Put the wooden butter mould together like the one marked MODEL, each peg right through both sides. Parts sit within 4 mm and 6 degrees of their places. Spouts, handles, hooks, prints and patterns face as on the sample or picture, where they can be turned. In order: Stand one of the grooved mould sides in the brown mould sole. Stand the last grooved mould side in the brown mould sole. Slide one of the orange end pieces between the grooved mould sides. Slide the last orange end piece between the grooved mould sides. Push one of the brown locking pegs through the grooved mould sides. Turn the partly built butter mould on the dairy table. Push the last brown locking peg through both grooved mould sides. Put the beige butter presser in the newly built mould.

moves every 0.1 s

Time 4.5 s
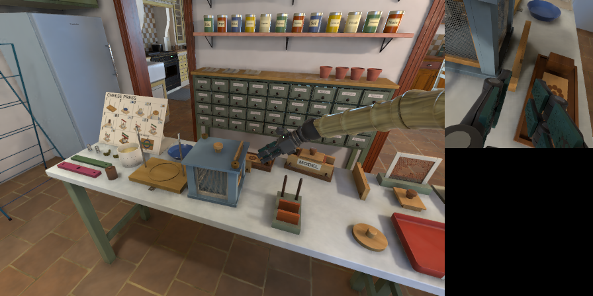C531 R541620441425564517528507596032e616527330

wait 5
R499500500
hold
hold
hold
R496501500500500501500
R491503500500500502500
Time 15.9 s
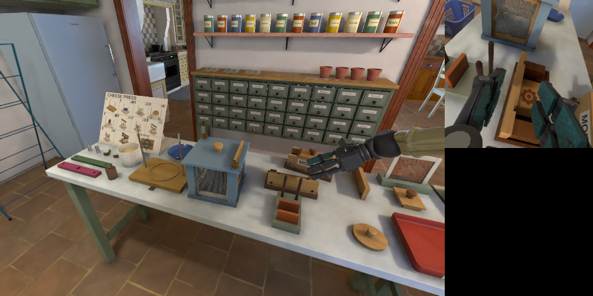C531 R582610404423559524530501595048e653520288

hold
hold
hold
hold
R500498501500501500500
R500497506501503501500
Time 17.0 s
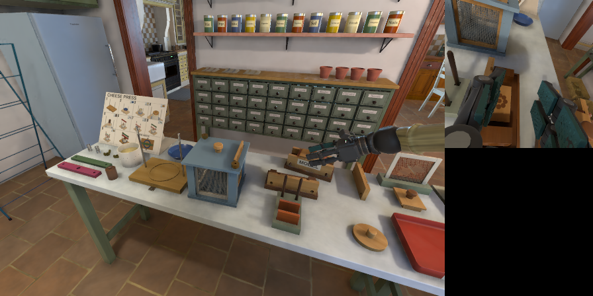C531 R585603418426551544548494587048e653520288

R518484537507519504500e502503499
R524484538507522503500e502503499
R530485539506525503500e502503499
R536487537504526503500e503504500
R542491533502527502500e503504500
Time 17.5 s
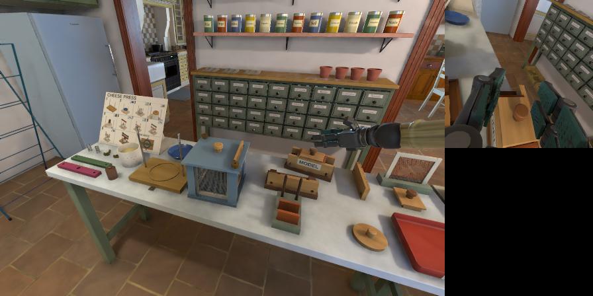C531 R600595438449541575581492559048e653521288

R546494528500528501500e504505499
R549499521497529501500
R549504514494528501500e504506500
R547508507492526501500e503505500
R544512499489525501500e503505500
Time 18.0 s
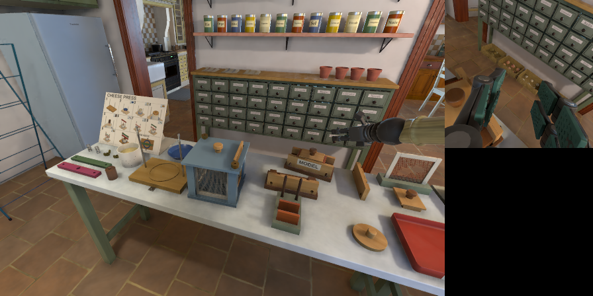C531 R624597447486547587598496518048e654522289

R540516492487523502500e503506500
R534518487486521502500e503505500
R527519483485518502500e502504501
R521518480484516503500e500502501
R516517479485513503500e500502502
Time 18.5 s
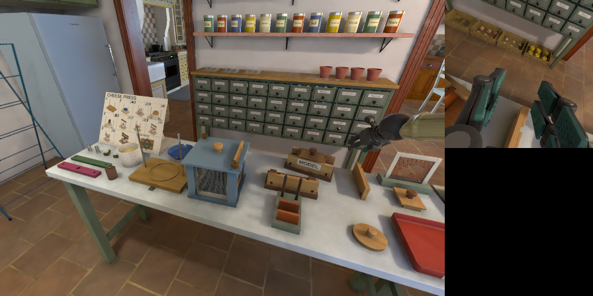C531 R642607440514571569598500479048e655524289

R511515479486511503500e500501502
R507513480487509503500
R503510483489506503500
R501507486491504503500
R500505490494503502500
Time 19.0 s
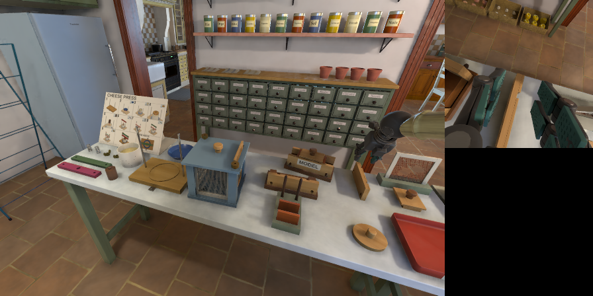C531 R646613431518584552595500468048e655525289

R500503495496502501500
hold
hold
hold
R499503499
R499508498
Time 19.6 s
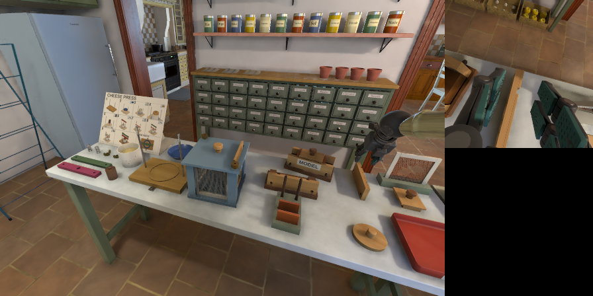C531 R646614430518585549594500466048e655525290

R499515498
R498520498500500500494
R498522498
R499520499500499500489
R499518499
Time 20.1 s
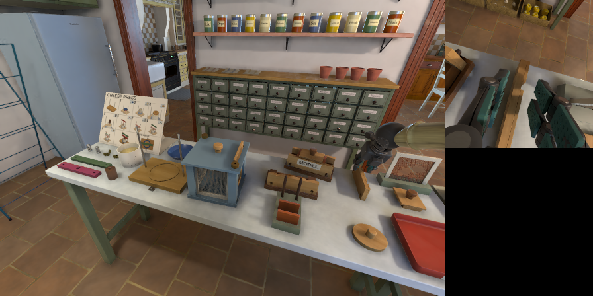C531 R645624429517585549594500467033e655528292

R499518499500500500497
R499514499
R500509499
R500504499
hold
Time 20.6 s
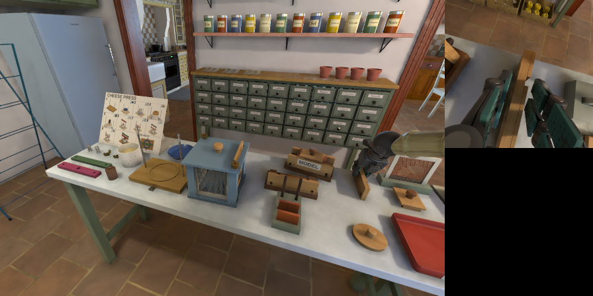C531 R645631429517585549594500467030e655530294

hold
R499499500500500500479
hold
hold
hold
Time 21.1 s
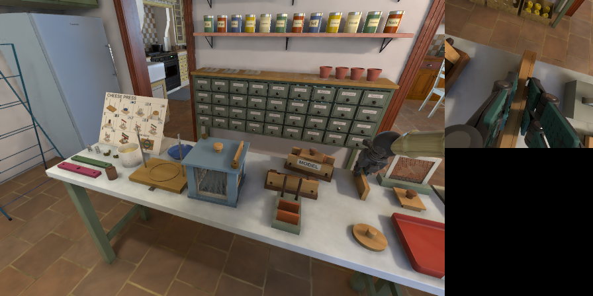C531 R645631429517585549594500467016e655530294

hold
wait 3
R499495500
R499489499
R497481498501502499500
R493474495500504499500
